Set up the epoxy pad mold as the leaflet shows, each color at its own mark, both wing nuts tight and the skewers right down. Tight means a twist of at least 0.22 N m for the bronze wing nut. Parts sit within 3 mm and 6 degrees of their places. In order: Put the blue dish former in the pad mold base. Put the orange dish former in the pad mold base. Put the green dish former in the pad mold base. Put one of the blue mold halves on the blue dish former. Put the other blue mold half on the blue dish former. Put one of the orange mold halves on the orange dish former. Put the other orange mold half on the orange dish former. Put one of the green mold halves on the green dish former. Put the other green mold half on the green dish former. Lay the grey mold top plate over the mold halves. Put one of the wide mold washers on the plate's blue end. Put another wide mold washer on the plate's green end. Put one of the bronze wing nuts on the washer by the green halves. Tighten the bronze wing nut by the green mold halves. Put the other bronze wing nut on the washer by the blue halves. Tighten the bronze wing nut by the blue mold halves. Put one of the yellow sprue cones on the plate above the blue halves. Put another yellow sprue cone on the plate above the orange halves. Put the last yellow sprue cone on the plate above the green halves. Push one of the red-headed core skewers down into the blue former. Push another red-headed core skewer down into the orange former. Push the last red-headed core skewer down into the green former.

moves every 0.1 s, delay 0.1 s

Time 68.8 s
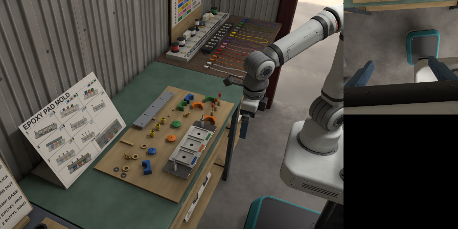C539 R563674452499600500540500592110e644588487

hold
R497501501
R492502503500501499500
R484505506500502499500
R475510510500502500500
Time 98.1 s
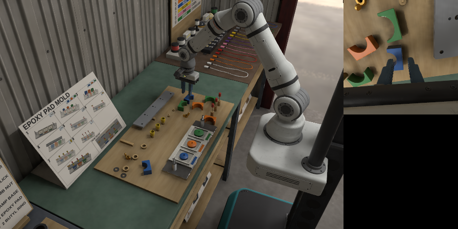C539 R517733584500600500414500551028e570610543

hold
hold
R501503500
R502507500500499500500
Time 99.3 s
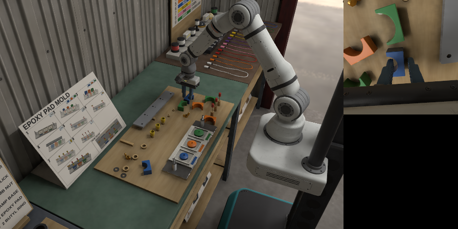C539 R518739584500600500413500550028e568612545

hold
hold
hold
hold
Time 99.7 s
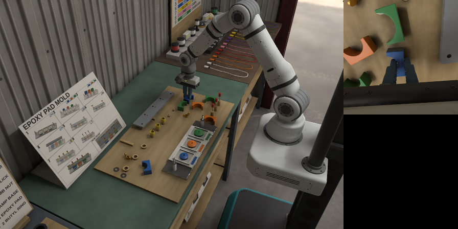C539 R518739584500600500413500550014e568612545

hold
R500499500500500500495
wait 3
R500500500
hold
hold
R500493499
R500485497
R498476487
R497472475
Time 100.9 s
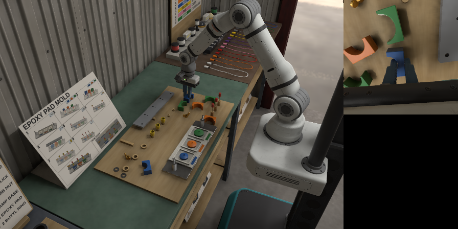C539 R517733582500600500413500550014e570609542

R495477461500499500500
R494485452
R493494448500499500500
R493498447500499500500
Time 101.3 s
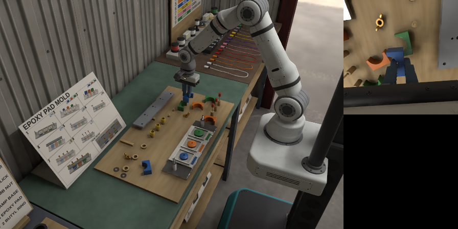C539 R515726566500600500413500549014e573603530

R493500447499498500500
R494500447
R493499447499499500500
R493499447
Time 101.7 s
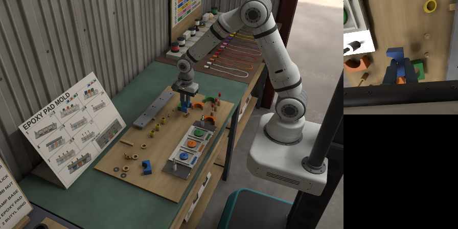C539 R513726544500600500412500548014e573600520

R493500447500499500500
R493500448
R493500448499499500500
R493500448499498500500
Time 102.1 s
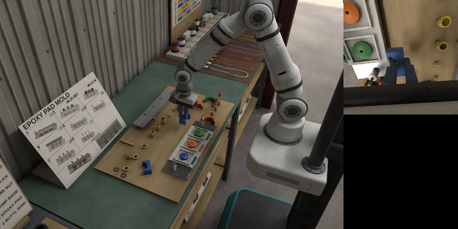C539 R510726522500600501412500547014e572600511

R493500447
R493499447
R493500447499499500500
R493501448
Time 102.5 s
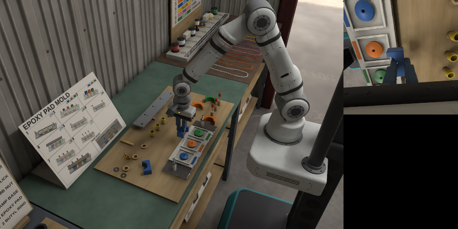C539 R507726498500600500411500545014e571600501

R493502453500499500500
R494503460500499500500
R496504472
R498505484
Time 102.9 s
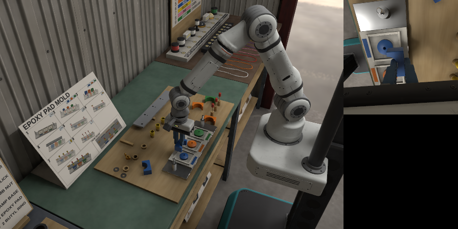C539 R505728481500600501410500544014e568602494

R499503493
hold
R500500500
hold
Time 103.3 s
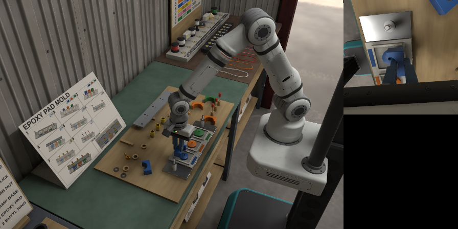C539 R505729479500600500410500544014e568603493

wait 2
R500501500
R500503500500499500500
R501505500
R501505500500499500500
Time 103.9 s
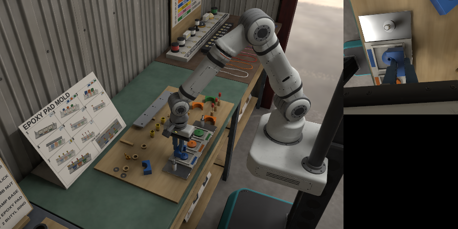C539 R505730479500600500410500543014e567603493

R501505500
R500504500
R500504500
R500504500
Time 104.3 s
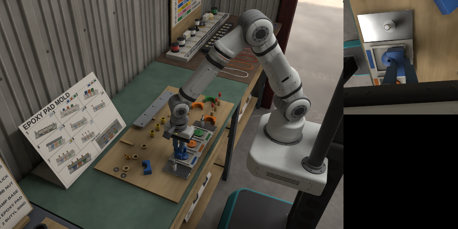C539 R505732479500600500409500542014e566604492

R500505500
R500504501
R500502501
hold
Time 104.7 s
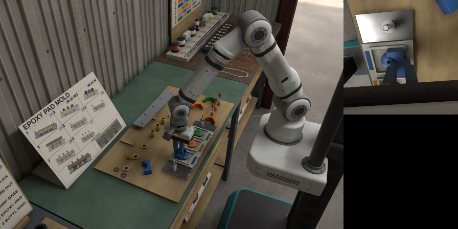C539 R505733479500600500409500543014e565605492

hold
R500501500500500500514
R500501500500500500506
hold
hold
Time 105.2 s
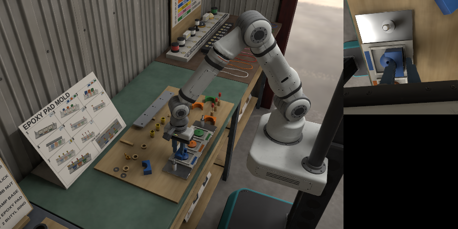C539 R505733479500600500410500543028e565605492

R500499500
hold
hold
hold
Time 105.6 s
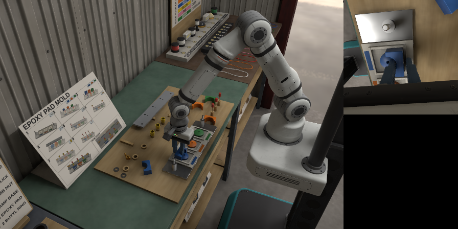C539 R505733479500600500409500543020e565605492

R500493500
R498484499500502500500
R488475494500510500500
R475471488500519500540
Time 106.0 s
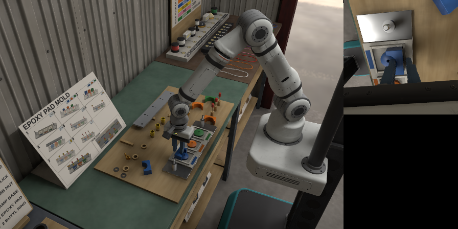C539 R504729479500600500411500545020e567603493

R462478483500530500540
R455489479500537499540
R451501478500540499539
R452509478501538500500
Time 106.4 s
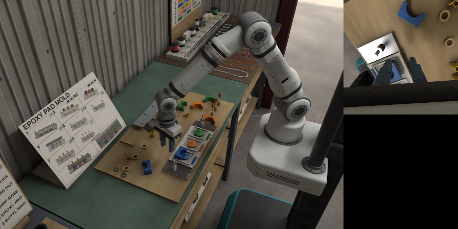C539 R488721471500600500439501579044e559609489

R461519482501532501500
R472526486500523501500
R485525493499513500500
R494518498
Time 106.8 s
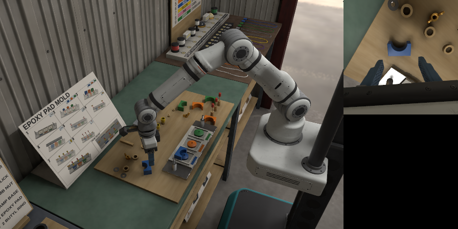C539 R473731464501600500476500597070e548621484

R499509500500501501500
hold
hold
hold
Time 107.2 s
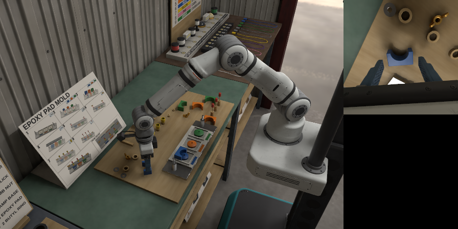C539 R473733464500600500477500597070e547622484

R500503500
R501508499
R501512499
R501513500
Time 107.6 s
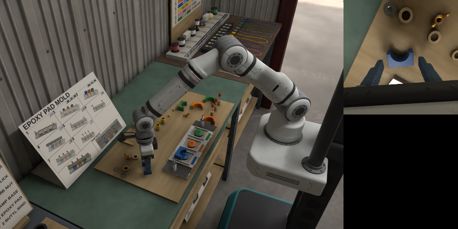C539 R473737464500600500477500597070e546623484

R501511500
R500507500
R500503500
hold
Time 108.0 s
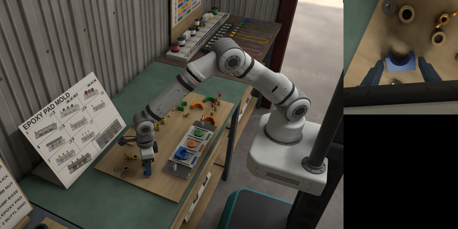C539 R473739464500600500477500597070e545624483

hold
R500499500500500500480
hold
hold
R500500500
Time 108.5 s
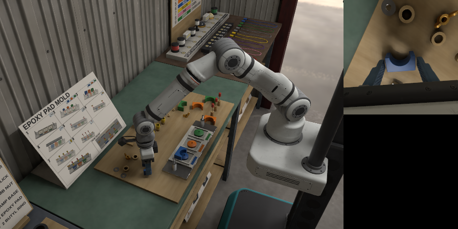C539 R473739464500600500477500597056e545624483

hold
hold
R500500500500500500494
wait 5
R500494500
R501486500
R504472501500502500500
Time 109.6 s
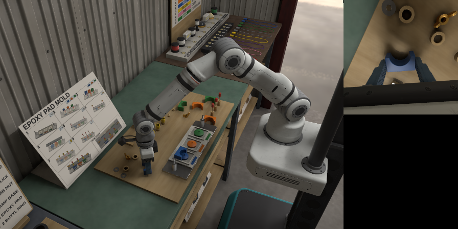C539 R474736464500600500477500597055e546623484

R509462502500504500500
R518459504500508500500
R528463506500513500500
R538473509500517499500
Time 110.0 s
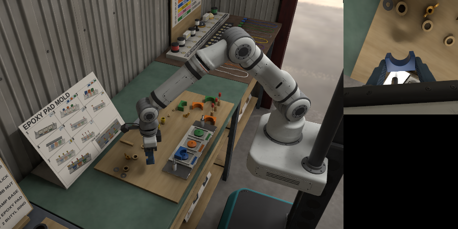C539 R480722465499600500489500599055e556612486

R545484511500520499500
R548493511500522499500
R549499511500523500500
R548505511500522500500
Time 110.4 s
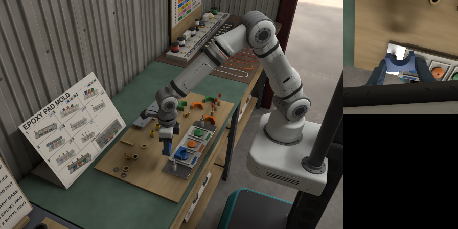C539 R499717470499600500519501598055e570602490

R546511511501521499500
R535520508501516499500
R523526505500511499500
R511523503
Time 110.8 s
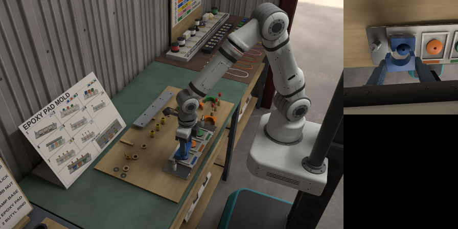C539 R514725474500600500542500591055e575599491

R504515502500502500500
R501507500
hold
hold
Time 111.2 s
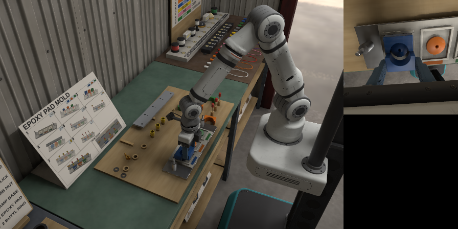C539 R515729474500600500543500590055e573600491

hold
R500501500
R499504500
R499506500
R499506500500499500500
R500505500
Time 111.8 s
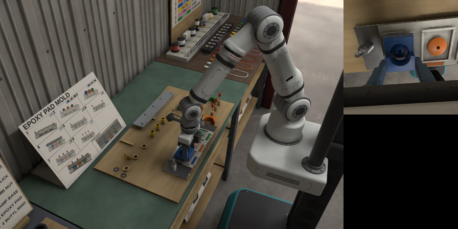C539 R515731474500600500543500590055e572601490

R500504500
R500504500
R500504500
R500504500
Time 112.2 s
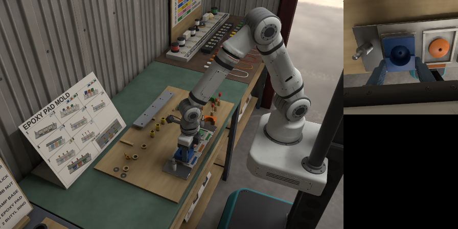C539 R515733474500600500543500590055e570602490

R500504500
hold
hold
R501501500500500500515
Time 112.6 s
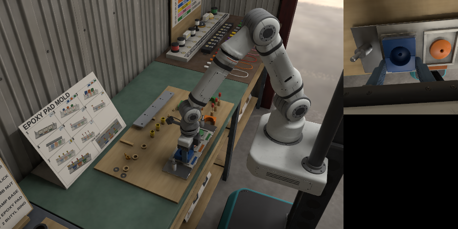C539 R515734474500600500543500591055e570602490

R501501500500500500507
hold
hold
hold
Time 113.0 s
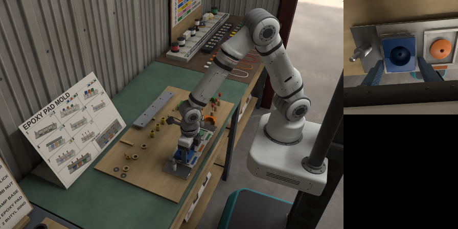C539 R515734474500600500543500590062e570602490

hold
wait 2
R500493500
R500484502500499500500
R505474511500492500500
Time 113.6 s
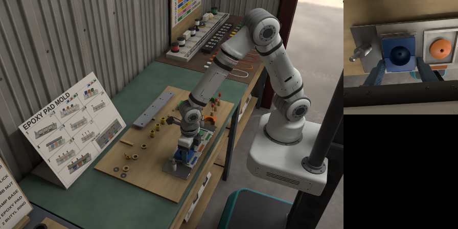C539 R515732474500600500542500591062e572601491

R510469523500483500508
R516475537500473500500
R520486547500465500500
R523495552500462500500
